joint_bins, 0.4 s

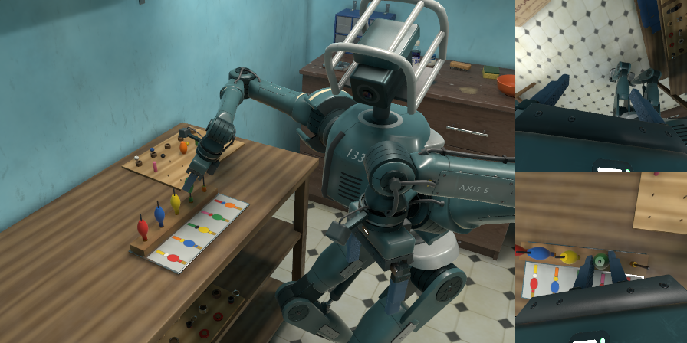R joints 102 61 -101 127 -115 90 98, 446 -283 95, 43 -27 -86, -53 -85 0, 27. L joints 25 126 1 117 133 -98 23, 270 379 281, 0 0 -100, 0 -100 0, 110. Torso joints 245. Base. Camera 611 828 822, -27 -80 -53, -94 33 -2

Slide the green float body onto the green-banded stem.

121 128 125 128 120 123 131 1 128 128 128 128 128 128 128 255 128 128 128 128
